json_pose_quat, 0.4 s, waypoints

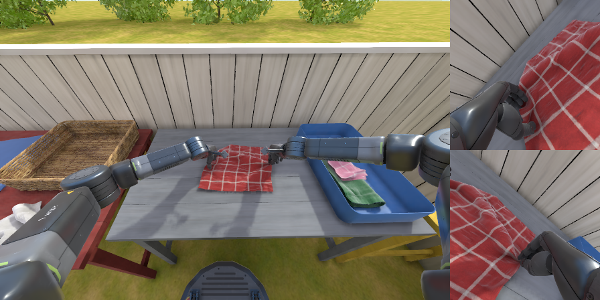R 560 -225 828, -1 0 -100, 100 4 -1, 0, tips 14 46 123, 22 53 126, 4 47 124, -13 47 121, -28 49 109. L 580 65 801, -1 0 -100, -97 23 1, 46, tips 15 -16 124, 21 -77 125, 4 -78 125, -13 -78 122, -28 -81 110. Base. Head 0 43. Camera 97 -1 1383, 70 0 -71, 0 -100 0
{"right": {"position": [0.560, -0.225, 0.828], "rotation": [0.004, -0.692, -0.722, 0.000], "gripper": 0.000, "thumb": [0.014, 0.046, 0.123], "index": [0.022, 0.053, 0.126], "middle": [0.004, 0.047, 0.124], "ring": [-0.013, 0.047, 0.121], "little": [-0.028, 0.049, 0.109]}, "left": {"position": [0.580, 0.065, 0.801], "rotation": [0.004, 0.620, -0.785, -0.004], "gripper": 0.046, "thumb": [0.015, -0.016, 0.124], "index": [0.021, -0.077, 0.125], "middle": [0.004, -0.078, 0.125], "ring": [-0.013, -0.078, 0.122], "little": [-0.028, -0.081, 0.110]}, "base": [0.000, 0.000, 0.000], "head": [0.000, 0.750]}

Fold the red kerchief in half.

{"right": {"rotation": [0.003, -0.689, -0.725, 0.005], "gripper": 0.001, "thumb": [0.020, 0.077, 0.106], "index": [0.019, 0.030, 0.116], "middle": [0.005, 0.040, 0.120]}, "left": {"position": [0.581, 0.067, 0.798], "index": [0.021, -0.078, 0.125]}, "base": [0.000, -0.001, 0.000]}
